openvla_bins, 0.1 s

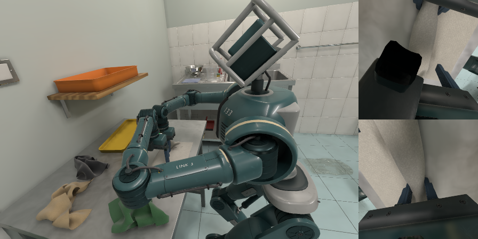R -71 152 858, 9 90 42, -96 -3 29, 30. L -102 177 738, 10 90 42, 96 3 -28, 96. Base. Camera 1330, -10 -90 -42

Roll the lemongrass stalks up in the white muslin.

128 128 128 128 128 128 66 129 134 132 128 128 128 222 128 128 128
